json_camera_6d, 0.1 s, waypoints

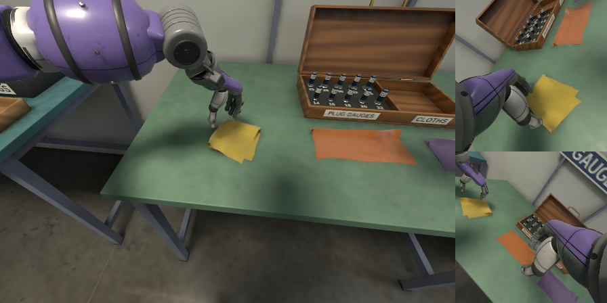R 374 -68 243, -1 66 75, -17 -74 65, 46, tips 15 16 124, 21 78 125, 4 78 125, -12 77 122. L -9 -87 483, -11 68 73, -70 47 -54, 60, tips 15 -9 125, 21 -84 125, 4 -84 125, -12 -85 121. Base. Head 9 49. Camera 387, 0 -66 -75
{"right": {"position": [0.374, -0.068, 0.243], "rotation": [-0.986, 0.123, -0.114, -0.167, -0.744, 0.647], "gripper": 0.046, "thumb": [0.015, 0.016, 0.124], "index": [0.021, 0.078, 0.125], "middle": [0.004, 0.078, 0.125], "ring": [-0.012, 0.077, 0.122]}, "left": {"position": [-0.009, -0.087, 0.483], "rotation": [0.710, 0.563, -0.423, -0.696, 0.470, -0.543], "gripper": 0.060, "thumb": [0.015, -0.009, 0.125], "index": [0.021, -0.084, 0.125], "middle": [0.004, -0.084, 0.125], "ring": [-0.012, -0.085, 0.121]}, "base": [0.000, 0.000, 0.000], "head": [0.151, 0.850]}

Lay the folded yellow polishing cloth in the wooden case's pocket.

{"right": {"position": [0.374, -0.068, 0.243], "rotation": [-0.986, 0.120, -0.112, -0.164, -0.745, 0.647], "gripper": 0.047, "thumb": [0.015, 0.015, 0.124], "index": [0.021, 0.078, 0.125], "middle": [0.003, 0.077, 0.126], "ring": [-0.013, 0.078, 0.123]}, "left": {"position": [0.007, -0.084, 0.489], "rotation": [0.843, 0.424, -0.331, -0.536, 0.607, -0.587], "gripper": 0.060, "thumb": [0.015, -0.009, 0.125], "index": [0.021, -0.084, 0.125], "middle": [0.004, -0.084, 0.126], "ring": [-0.012, -0.085, 0.121]}, "base": [0.000, 0.000, 0.000], "head": [0.152, 0.843]}
